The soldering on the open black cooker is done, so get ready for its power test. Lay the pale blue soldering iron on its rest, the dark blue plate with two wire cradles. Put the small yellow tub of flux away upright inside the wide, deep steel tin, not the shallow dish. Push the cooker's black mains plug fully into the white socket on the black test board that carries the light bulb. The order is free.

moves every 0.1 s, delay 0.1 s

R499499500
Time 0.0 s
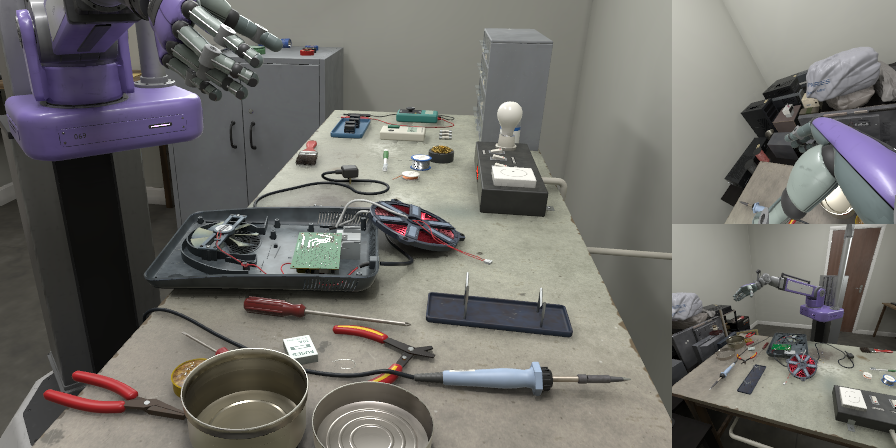C523 R481515405588548497492509401093t515490622i521603619m504605623r487605619l472601598e425498456

hold
Ri501500500r500493502l500498501
Ri502500500m501500500r500464501l501481507
Rm502500500r501442485l504457503
Rm502500500r503440464l509440482
Ri501500500r504463462l509453467
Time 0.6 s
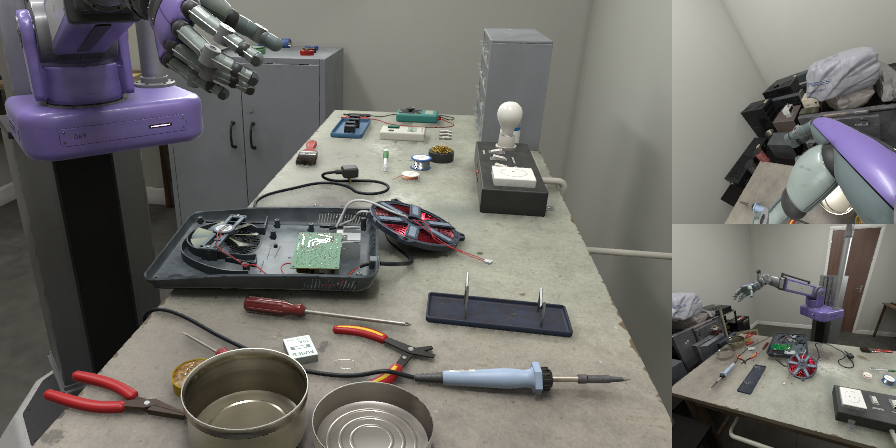C523 R481515405588548497492509401093t515490622i523603619m505605623r487569620l473581605e425498456

Rr503485473l507475471
Rr501498490l502495487
Rr500498494l502498494
R499501499500501501500t500504500i500497501m500496500l501499497
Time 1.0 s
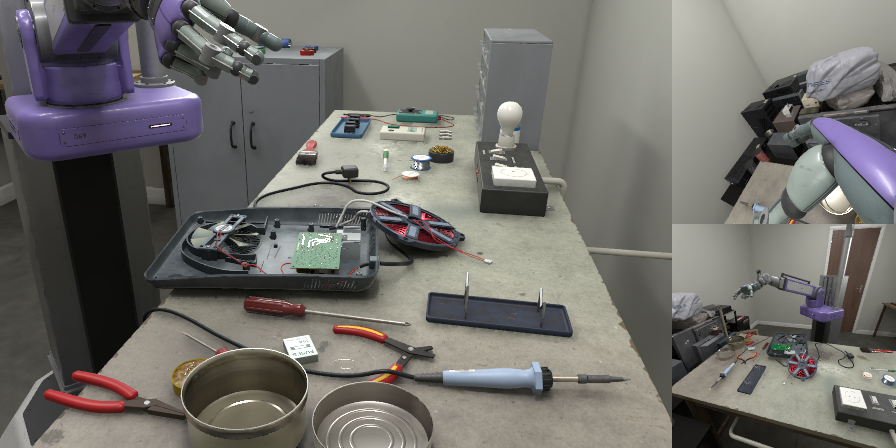C523 R481515405588548497492509401093t515490622i524603619m506605623r491532581l481533574e425498456

R498504498500503502500t500507500i500494502m500493500r500499497
R497509496500506504500t500510500i500491503m500490500
R496515493500510506500t500511500i500492502m500489500
R495520490501513509500t500505500i500496501m500495500
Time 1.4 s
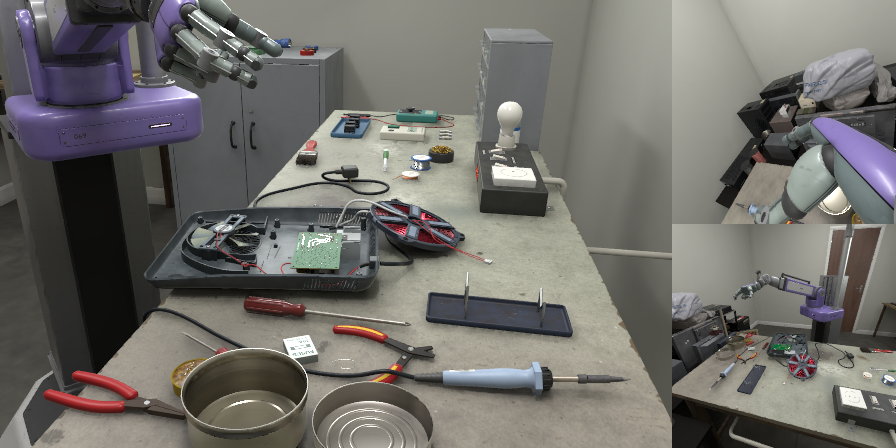C523 R481517404586550494489508401086t515497622i524597621m506598623r491531578l481532571e426498456

R494525488501516511500t500504500i500496501m500496500
R494527489502518512500t500499500i500496501m500499500
R494528489503519512500t500508500i500493501m500495500r500499498l501500499
R494527490503519512500t499500500i500499500m500499500r500499500l501500500
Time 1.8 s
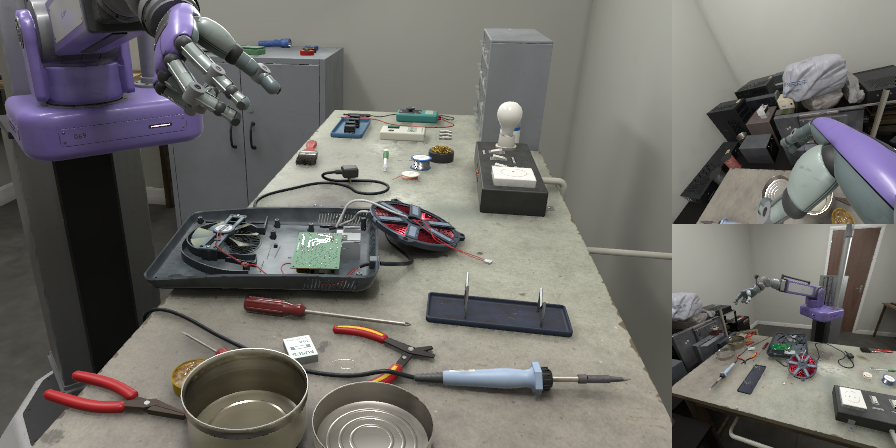C523 R478527400577561480469508405073t515503622i524591623m506592623r491532578l481532571e432501457

R493528491504519512500t500504500i500498500m500498500
R493528492504519511500t500498500i500502500m500501500
R493529493506519511500t500499500
R492529494506519511500i500502500r500501500
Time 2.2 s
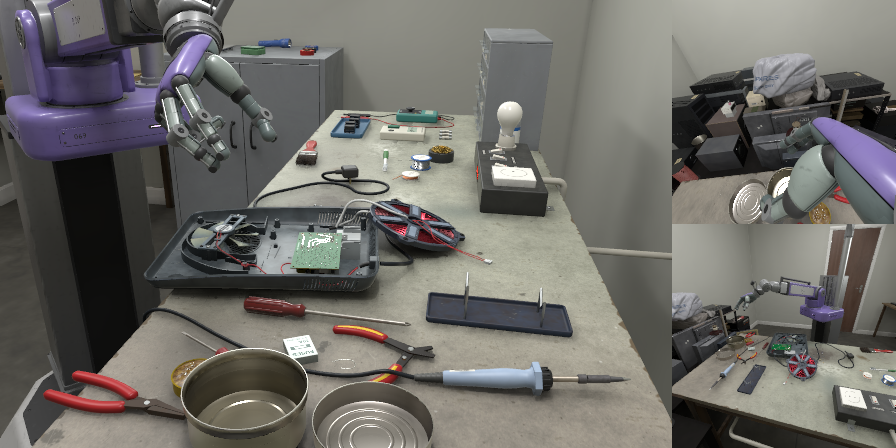C523 R475538396560572467446506416067t515506622i524588623m506589623r491531578l482532571e442506457

R492529495507519511500
R491529496508518510500
R490529496509518509500r500500499
R490530497509519509500
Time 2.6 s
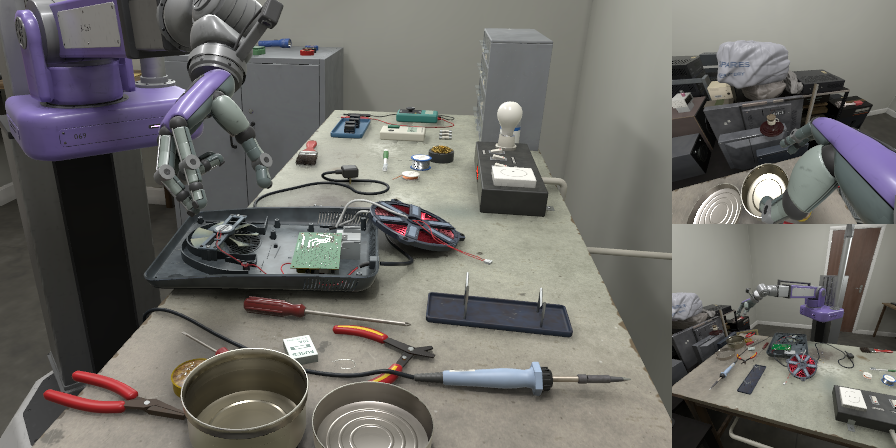C523 R472549394541582461427505432070t515505622i524590623m506590623r491532579l482532571e453511453

R489529497509519509500
R489530498510519508500
R488529499510518507500
R488530500511518506500
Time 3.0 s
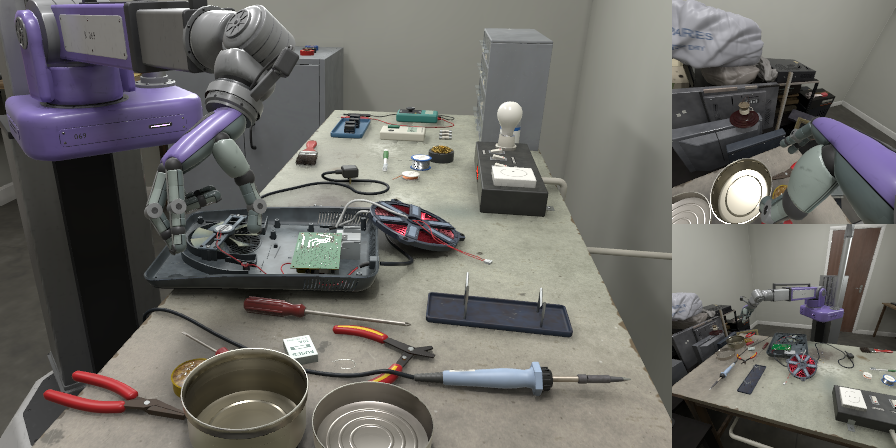C523 R468561393523590464412503452070t515505622i524590623m506590623r491532578l482532571e462517446

R488530500511518506500
R488530501512519505500
R488530501512519504500
R488528502511517503500
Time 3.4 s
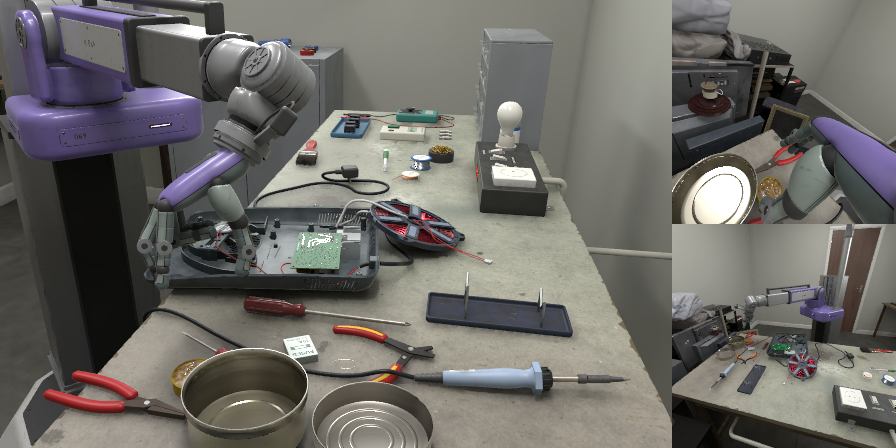C523 R463573393509596473403502475070t515505622i524590623m506590623r491532578l482532571e468525436

R490526502510515503500
R492519502508512502500
R494513502506509501500
R496507502
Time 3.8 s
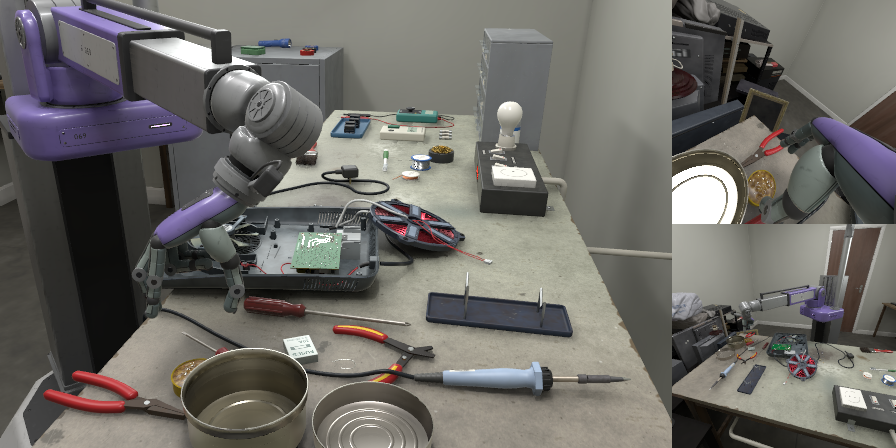C523 R459583394501599485400500495070t515505622i524590623m506590623r491532578l482532571e470532426

hold
R499500500
hold
hold
hold
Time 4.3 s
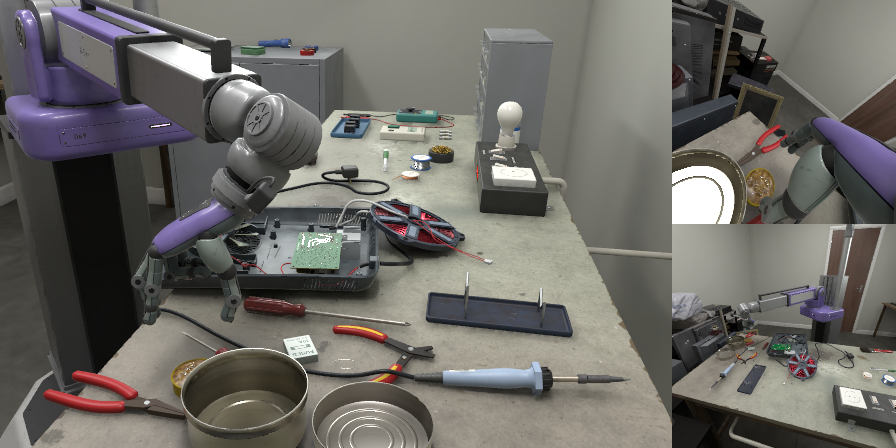C523 R458585395500599487400500499070t515505622i524590623m506590623r491532578l482532571e470534425

hold
R498498501
hold
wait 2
R499503500
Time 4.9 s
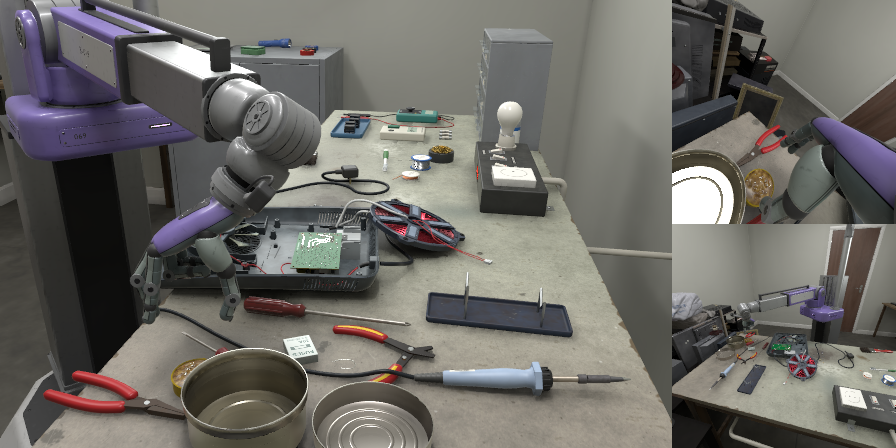C523 R458585395500599487400500499070t515505622i524590623m506590623r491532578l482532571e470533425

R499507500
R499515500
R499522501
R499529501
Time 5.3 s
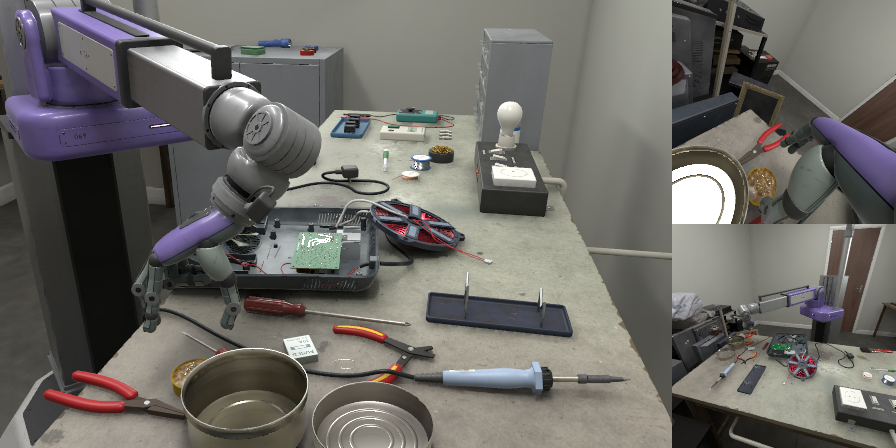C523 R458589395500599487400500499070t515505622i524590623m506590623r491532578l482532571e470536425

R499532501501500500500
R499532501
R499528501
R499520501
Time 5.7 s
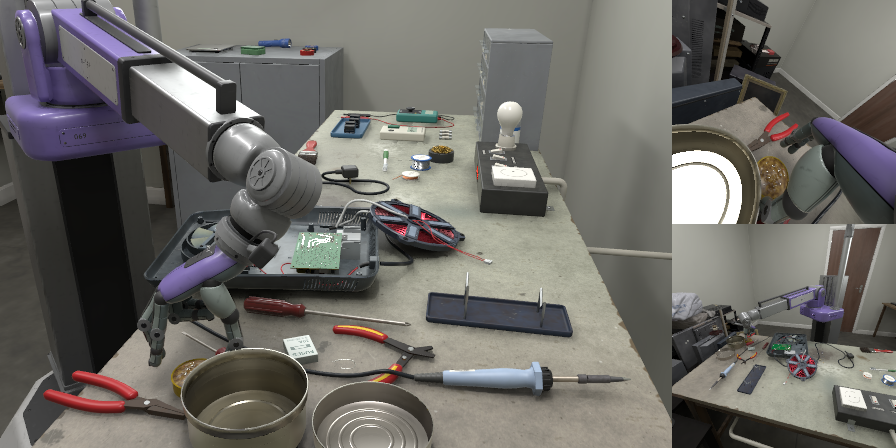C523 R458601395500599488400500499070t515505622i524590623m506590623r491532578l482532571e470546424

R499513501t500502500i500499500m500498500
R499506501t500506500i500496500m500495500
Rt500509500i500493500m500492500
R500500500t500511500i500490500m500490500
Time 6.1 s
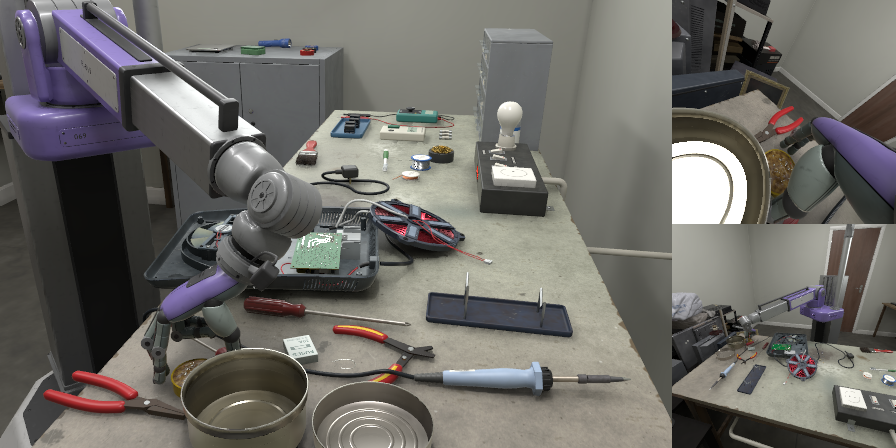C523 R458606395500599488400500499064t515508622i524587623m506587623r491532578l482532571e470551424

Ri500489500m500489500
Rt500502500i500498500m500498500
Ri499497500m500498499r500499498l501500499
Rt501512498i499494500m500495498r500499496l501499497
Rt502519497i499490500m500490498l502499496
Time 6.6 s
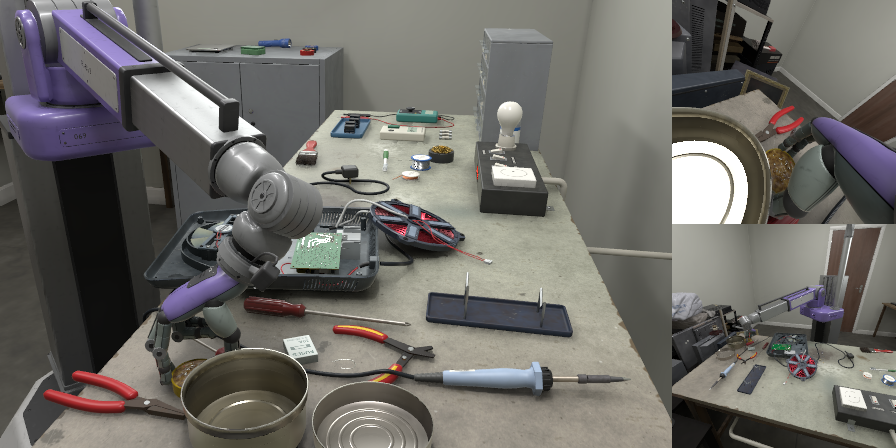C523 R458606395500599488400500499053t515512622i524581623m506580623r492531578l482532570e470552424

Rt502519496m500491498r500499496l502499496
Rt501521496i499486499m500487498r500499496l502500496
Rm500488498r500499496l501499496
Rr500499496l501499496
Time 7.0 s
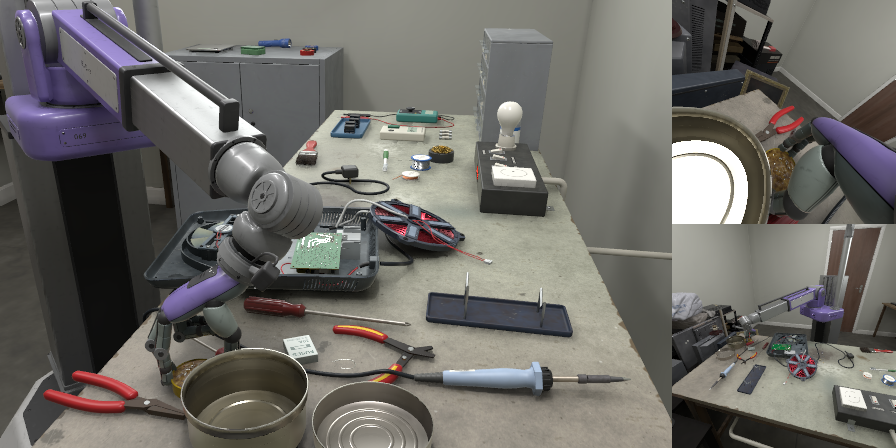C523 R458606395500599488400500499051t515514622i524580623m506579623r492530573l483531564e470552424

Rr500499496l501499496
R499497501t501522495r500499496
R499492501r500499496
R499483500r500499496l500501499
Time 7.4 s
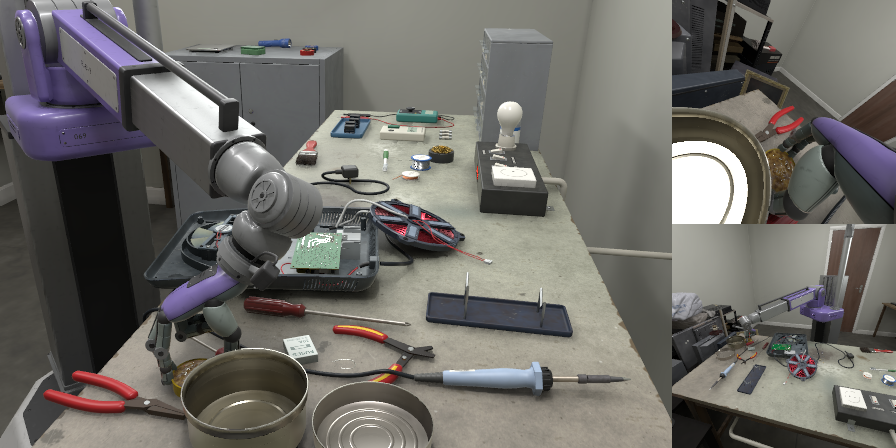C523 R458606395500599488400500499051t515513622i524579623m506579623r492529569l484529560e470551424

R499472500t502521496r500500496l500501499
R500463498
R503457495i498488499r500500497l500501499
R510460489500499500500
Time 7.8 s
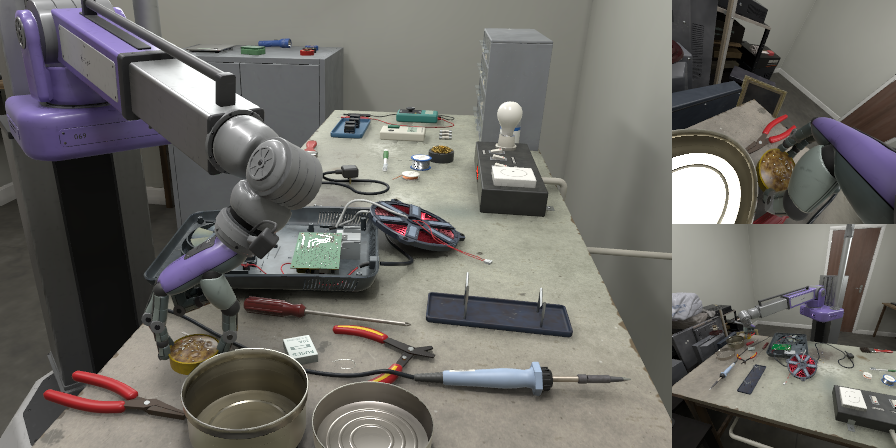C523 R458595395500599488400500499051t515513622i524579623m506579623r492529566l483530558e470544424

R517467482500497500500
R524478474500495500500t501522495r500501498
R528489469499492500500
R529498468499492500500
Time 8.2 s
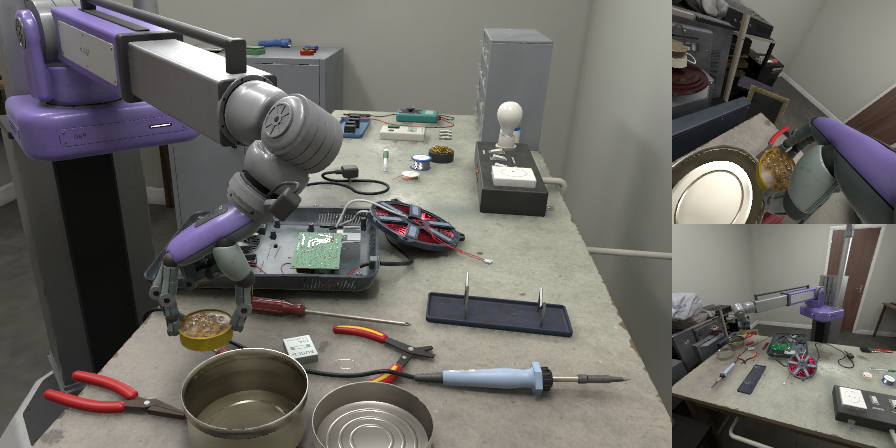C523 R465584387501599489400500495051t515513622i524579623m506579623r492529564l483531557e475533419

R527505471499493500500t501521496
R521508477500495500500
R514507484
R507504491
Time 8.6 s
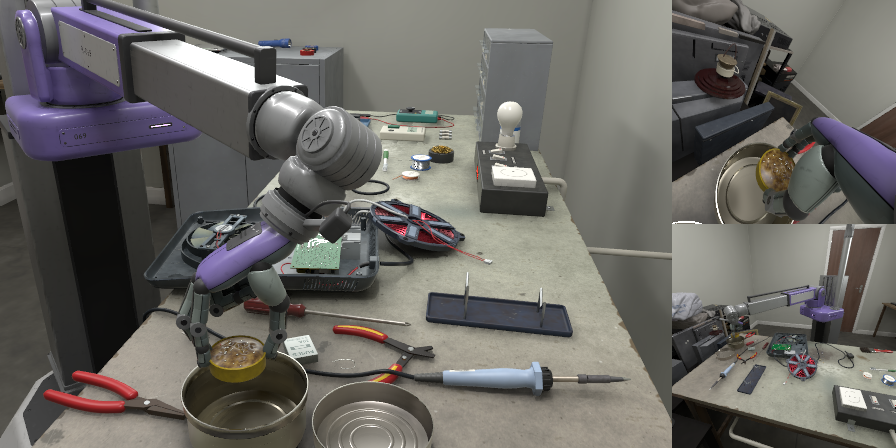C523 R475586376501599488401499487051t515513622i524579623m506579623r492529564l483531557e485534410

hold
R500500499499500499500
hold
hold
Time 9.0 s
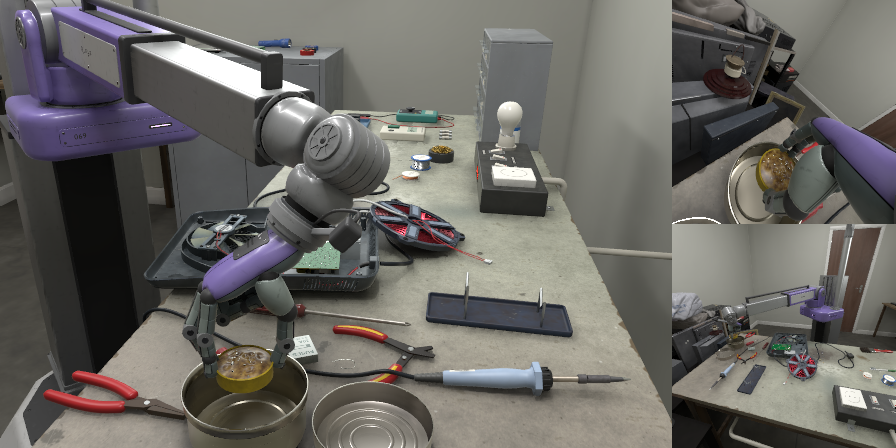C523 R476587375501599488401500486051t515513622i524579623m506579623r492529564l483531557e486535408

R499503501
R499508501
R499517500
R500524500
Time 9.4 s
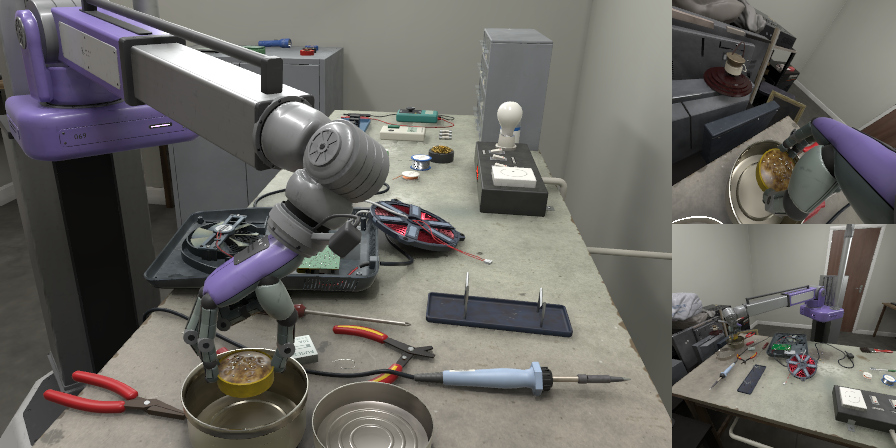C523 R476589375502599488401500486051t515513622i524579623m506579623r492529564l483531557e486537408

R500530500
R500530500
R499526500
R499519500
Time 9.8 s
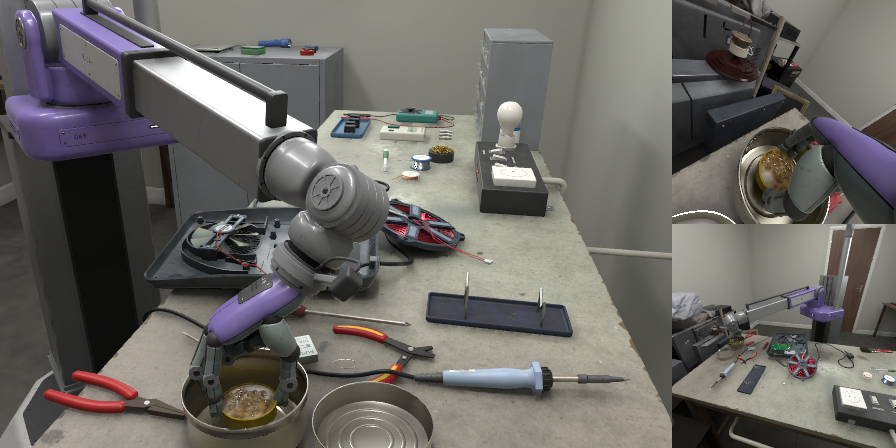C523 R477600375502599488401500486051t515513622i524579623m506579623r492529564l483531557e487546407

R499512500
R499506500
hold
hold
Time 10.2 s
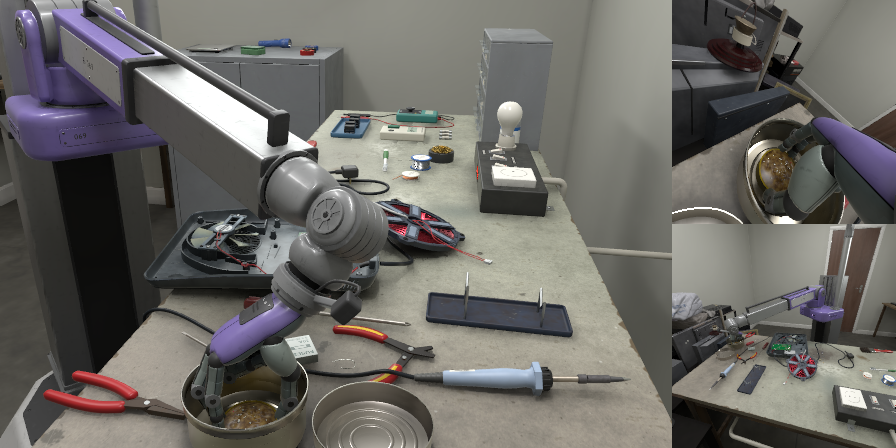C523 R477605374502599488401500486051t515513622i524579623m506579623r492529564l483531557e487551407

hold
Rt500511499i500494500m500494499
R499498501t501500500i501500500m500499500r500500499
Rt500499500i500501500m500501500r500501500
Rr499500500
Rt500499500i499501500m500501500r500500499
Rm500501500r500500499
Rt500495500i500505500m500505500r500500501l500500501
Rt500496500i500506500m500506500r499501504l500500502
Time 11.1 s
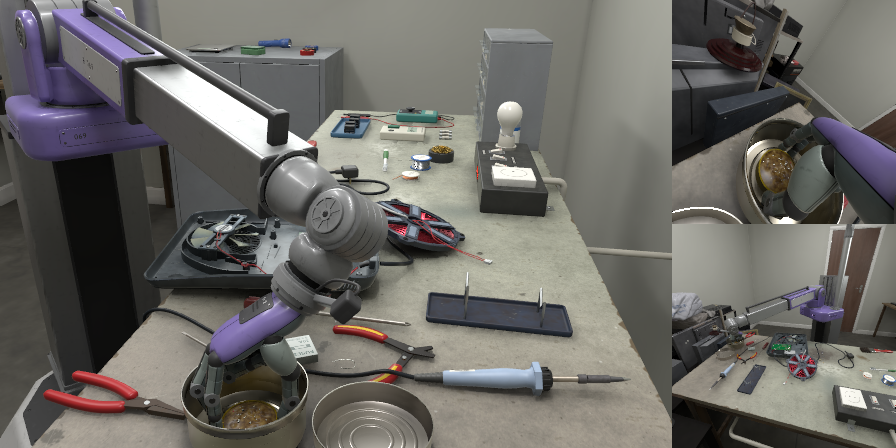C523 R477605375502599488401500486056t515511623i524582623m506581623r493529564l483531557e487551407

Rt500498500i500504500r499501506l500500509
hold
R499496500r500500503l500501508
R499490500r500501503
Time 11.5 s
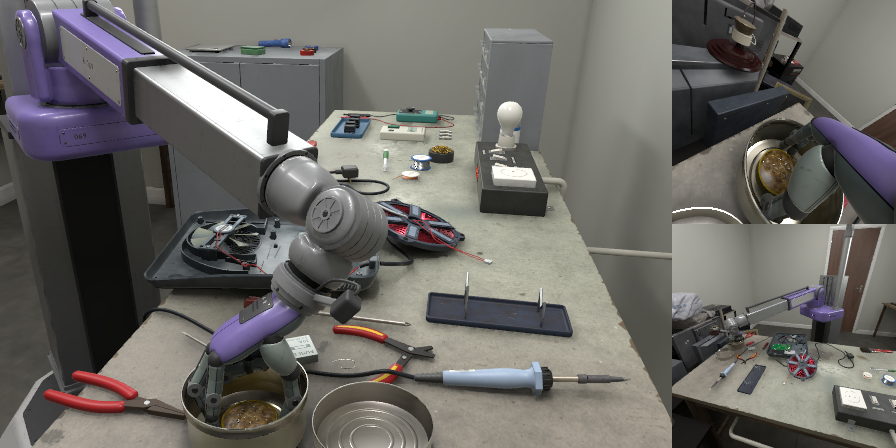C523 R477605375502599488401500486064t515508623i524587623m506586623r492530571l482531564e487551407

R499480500r500501503l500502504
R500468500500499500500t500501500r499501503l500501502
R503460501500498500500t500504500m500496500r499500504l500501504
R507457503499496500500t500508500i500497500m500493500
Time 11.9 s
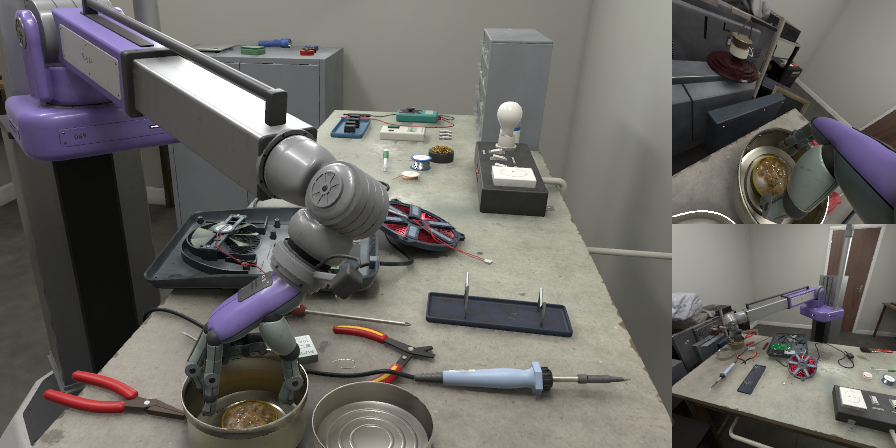C523 R477597375502599488401500486064t515508623i524587623m506586623r491531576l482532568e487545408

R514461505497492499500t500510500i500493500m500490500
R522468508494487498500t500509500i500491500m500494500
R529477510493484498500i500491500m500494500
R533483512492482497500t500504500i500493500m500496500
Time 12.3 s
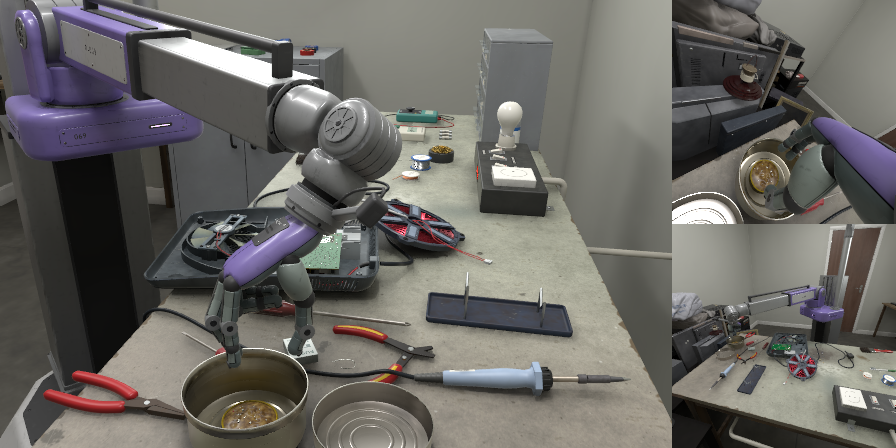C523 R484583376505598483404500474044t515519623i524579623m506577623r491531579l481532571e489533413

R534487512492482497500t500500499i500500499m500494499r500500499l501500500
R535490513492481496500t500494499i500498499m500498499
R536491512493481495500t500497500i500498500
R536493512493481495500t500502500
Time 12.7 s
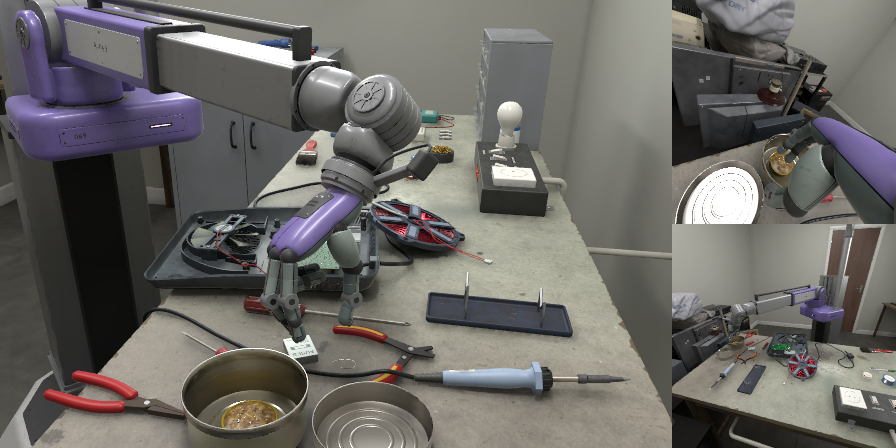C523 R498579380513596476413500451041t515518622i524575623m506572622r491531578l482532570e495530425

R536494512493481494500t500503500
R536497512493480494500t500501500
R536499512494481493500t500508498i500496499m500496499r500499498l501500499
R536501512494481493500t500502500i500501500m500501501r501500500l500500501
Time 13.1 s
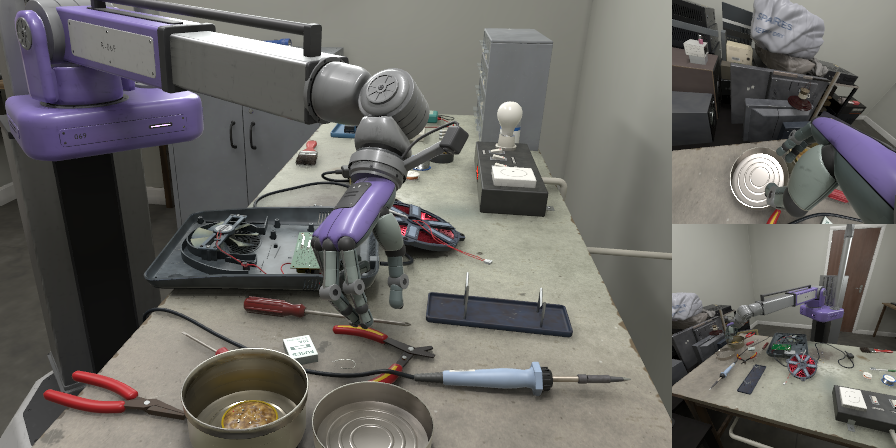C523 R513577384526593472428500431038t515520622i524573623m506572622r491531578l482532570e498530435

R536503512495481492500i500501500r501500500
R535506511495480492500r500500501
R534508510496480492500r499500500
R533511510496481492500
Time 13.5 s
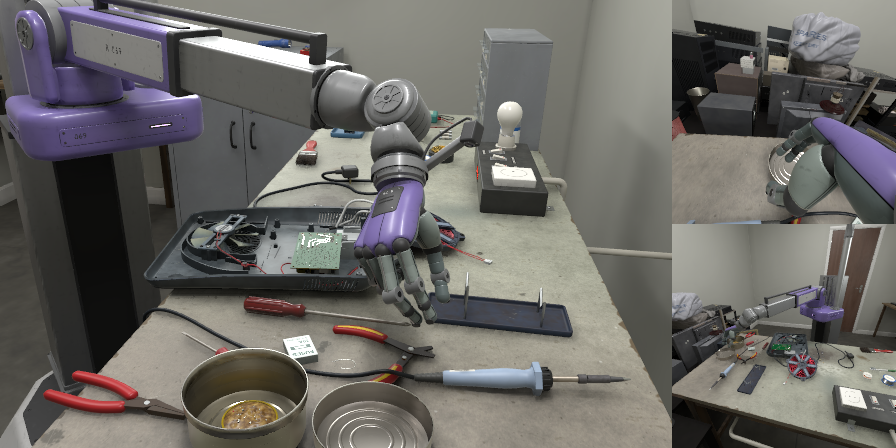C523 R527579388540588475447500415036t515522622i524573623m506573623r492531578l481532571e499533441

R532515510497481491500
R531520509497481491500
R527522507498481491500
R521523506498483492500
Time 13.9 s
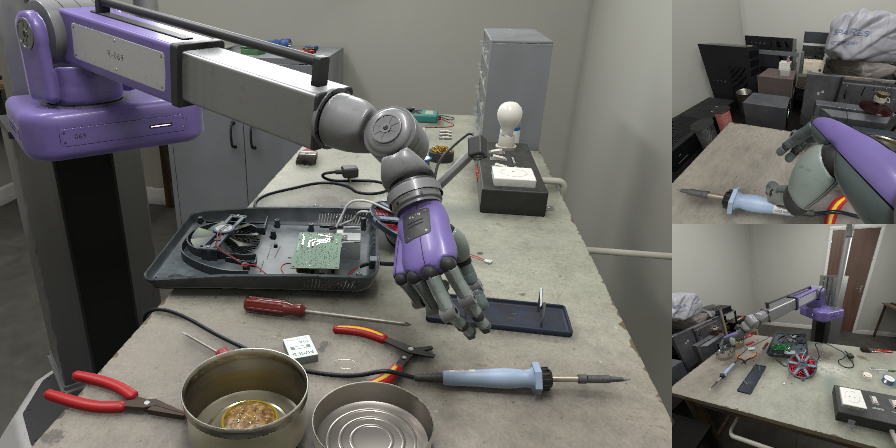C523 R541585391554582483470500405036t515522622i524573623m506573623r491531578l481532571e499541443

R515519504499487493500
R508515502500491495500
R504508501500495497500
hold
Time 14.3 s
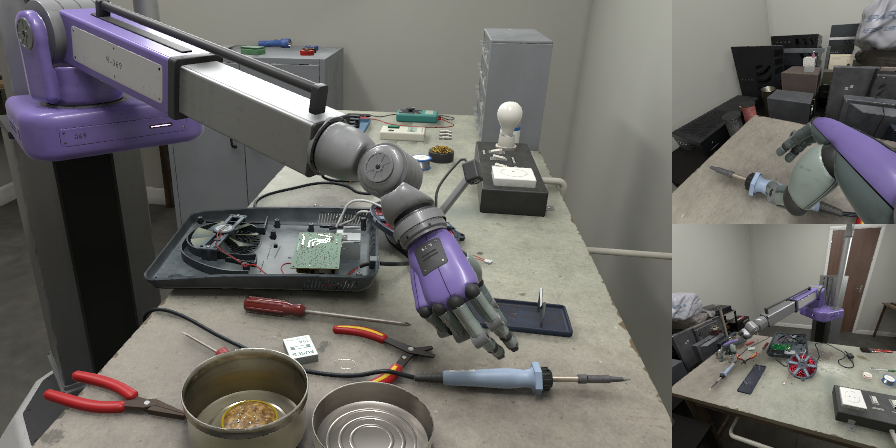C523 R547592393562578491486500401036t515522622i524573623m506573623r491531578l481532571e498550441

hold
hold
R499503500
R500507500500499500500
R501515500
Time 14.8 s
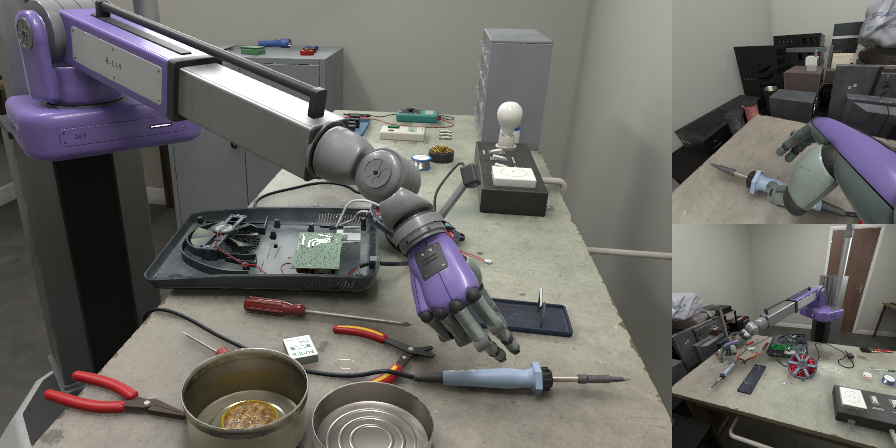C523 R547593393563577491487500401036t515522622i524573623m506573623r491531578l481532571e497551441

R502520500
R503524500
R503524500
R502518500
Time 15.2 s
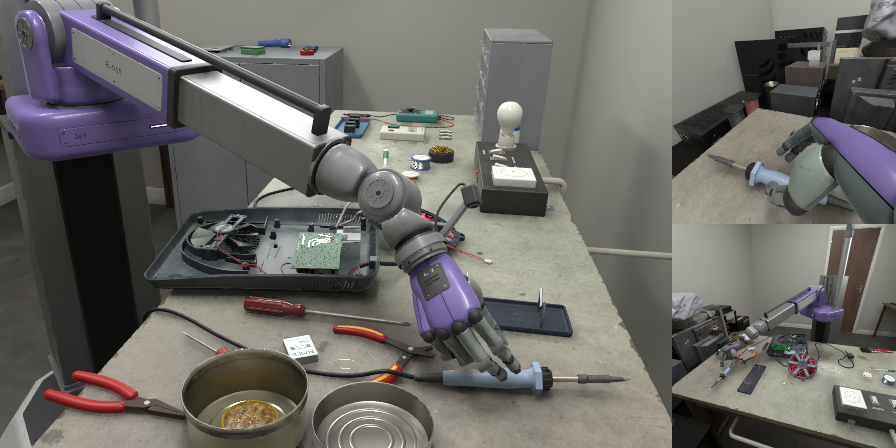C523 R549600393563577492488500401036t515522622i524573623m506573623r491531578l481532571e499558441

R500512501t500502500i500498500m500497500
R499506501t500506500i500495500m500494500
hold
R499499500t500505500i500495500m500494500
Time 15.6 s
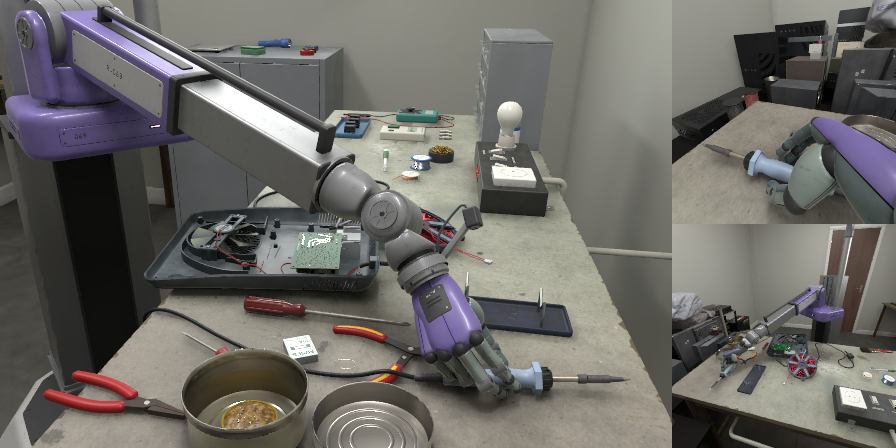C523 R549606393563577492488500401032t515524622i524571623m506571623r491531578l481532571e499563440

Rt500504500i500495500m500494500
Rt500504500i500495500m500494500
Rt499504500i500495500m500494500
R499499500t499500500i500495499m500499499
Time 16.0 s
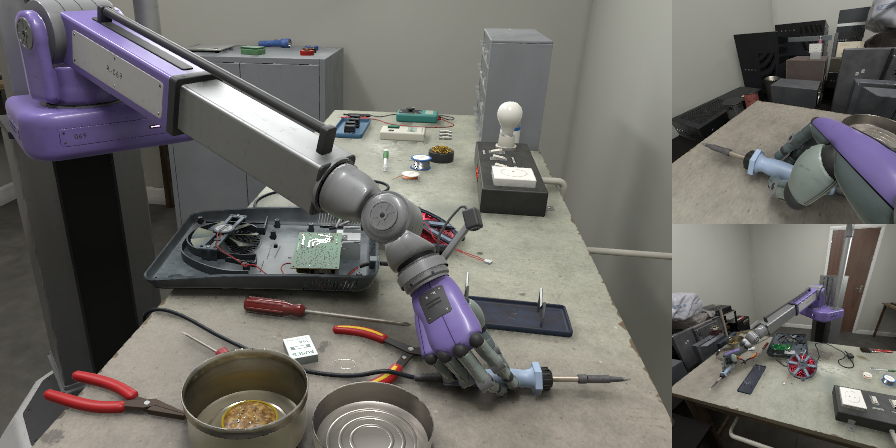C523 R549606393563577492488500401020t516529622i524564623m506564624r491531578l481532571e499563440

Rt500502499i500499500m500497499
Rt501512496i499496499m500493497r500500498l501500498
Rt502521492i498492498m500489496r501499496l502499496
Rt503526490i498488497m499486494
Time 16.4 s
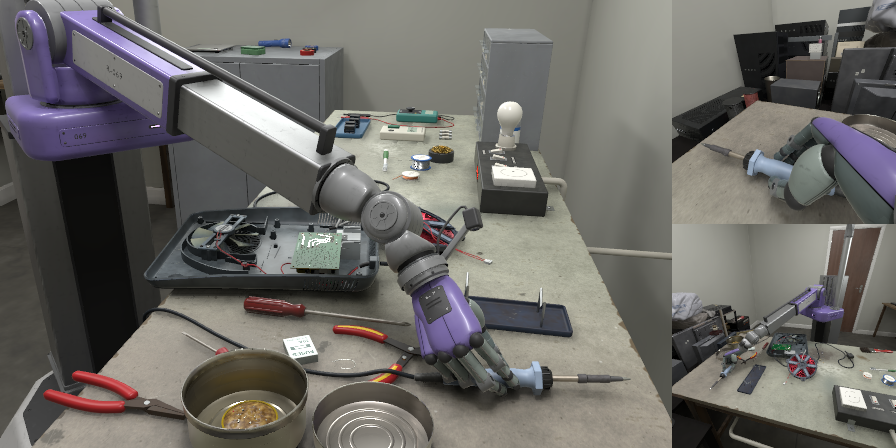C523 R549606393563577492488500401018t515529622i524563623m506563623r491531578l481532571e500563440

Rt502521492i498490497m499488495r500499496l502500496
Rt501517494i499492498m499490496r500499496l502500496
R499497500r500499496l502500496
R498493500m500490496r500499496l501499496
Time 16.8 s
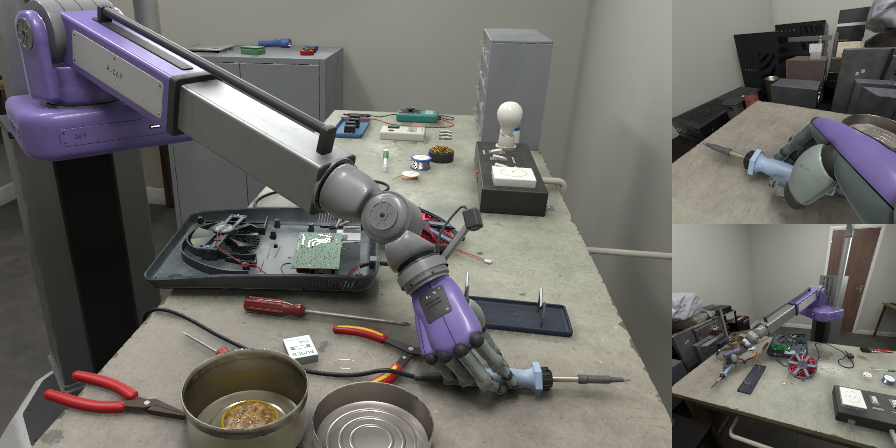C523 R550606393563577492488500401016t515531622i523562623m506562623r492530574l483531565e500563440

R497484500r500499496l501499496
R495474501
R492465502r500499496l500500498
R489458504501500502500t502519493i498491498m499488495r500499496l500500498
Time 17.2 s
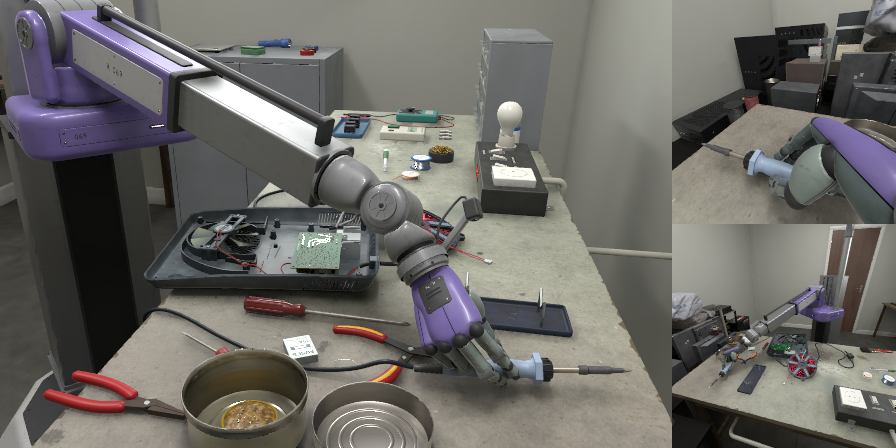C523 R549602393563577492487500401017t515531622i524562623m506562623r492529569l484530560e499559441

R487453506501501503500t502522491i498490497m499487494r500499496
R487450510501501504500t503524490i498488497m499486494l500501499
R490452516501502505500r500500497l500501499
R496454522501502507500
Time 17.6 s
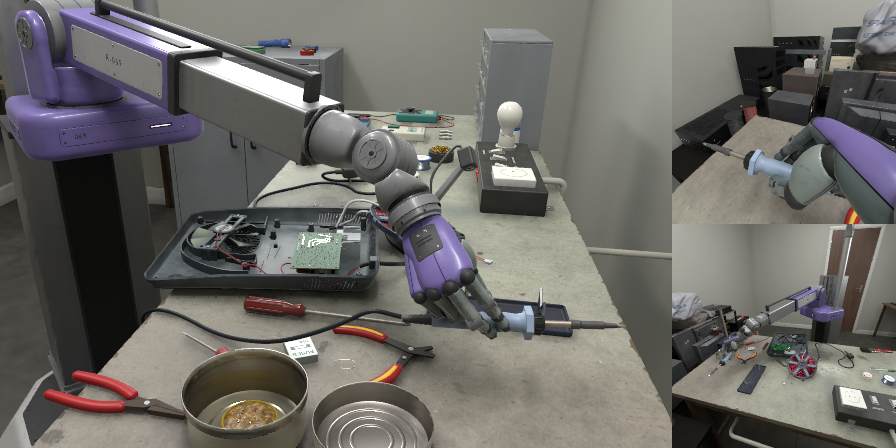C523 R545585396560579492487500401016t515531622i523562623m506562623r492528566l483530557e496544443

R504460529501502507500r500501498
R512467535501502507500
R519478539501502507500
R525488541501502508500
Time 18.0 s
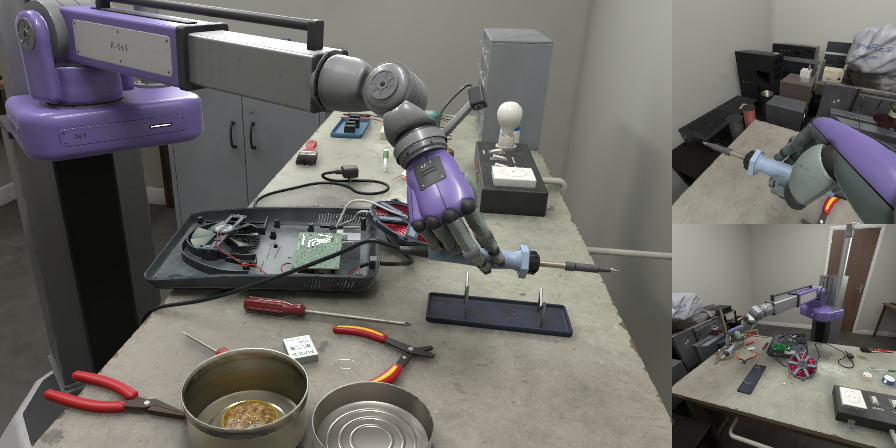C523 R545570405553584492484501401016t515531622i523561623m505562623r492528564l483531556e500528452

R528499542501502508500
R529509542501502507500
R526516539501502506500
R521522534501501505500
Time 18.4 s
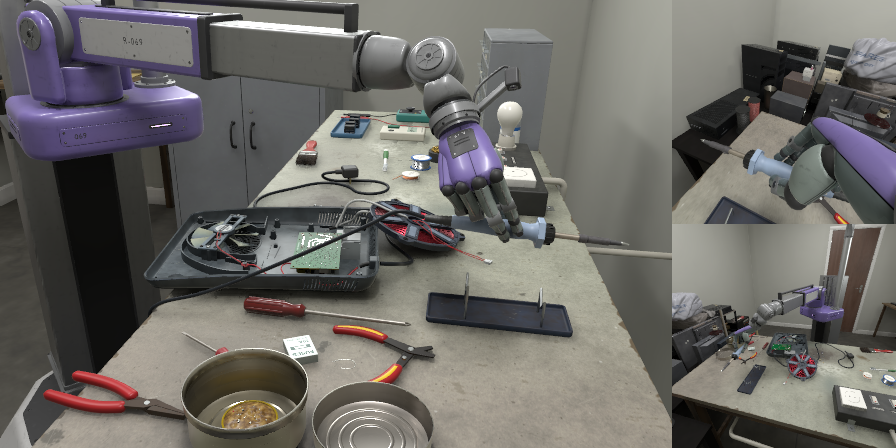C523 R556569421544589492481500402016t515530622i523561623m505562623r492529564l483531556e513525465

R512526526501501504500
R502529518
R494530511
R489527506500500501500
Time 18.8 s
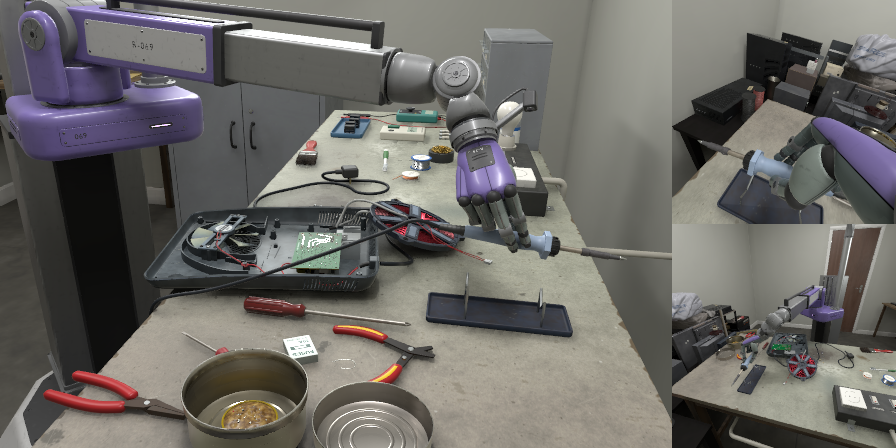C523 R562580431539592492479500402016t514531622i523561623m505562623r492529564l483531556e521533474

R489522503
R491515502
R494508501
R496502500
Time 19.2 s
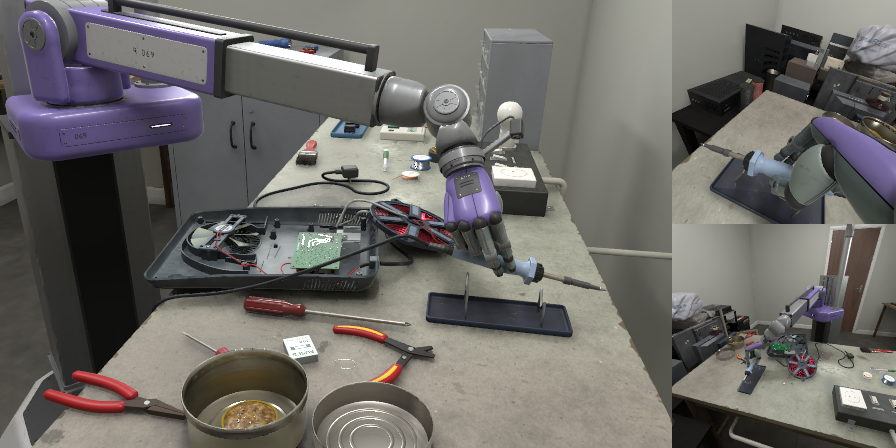C523 R558589433539592492479500402016t515531622i523561623m505562623r492529564l483531556e518541475

hold
hold
hold
hold
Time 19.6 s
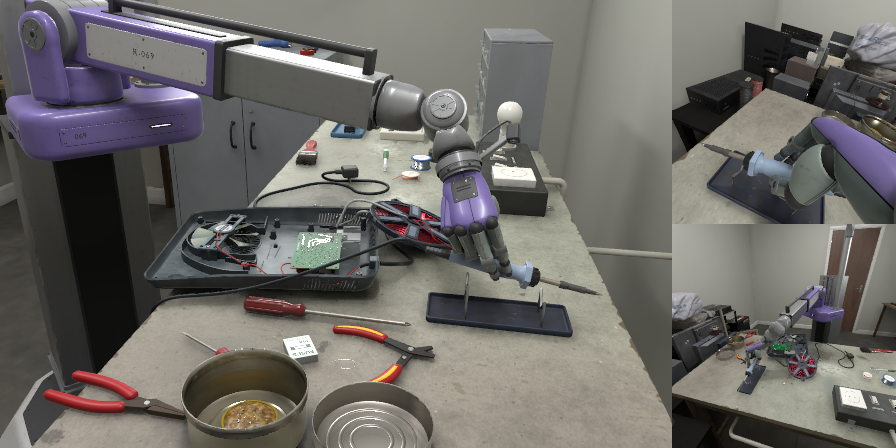C523 R558590433538592492479500402016t515531622i523561623m505562623r492529564l483531556e518542475

hold
hold
hold
hold
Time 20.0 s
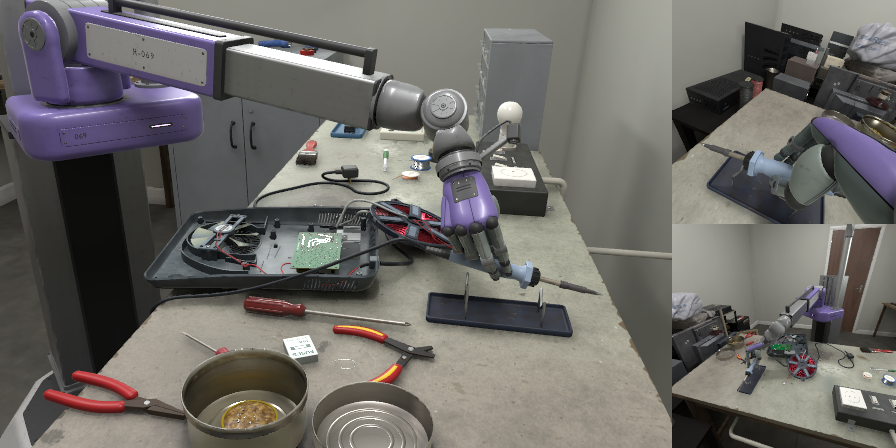C523 R558590433538592492479500402016t515531622i523561623m505562623r492529564l483531556e518542475

hold
hold
hold
hold
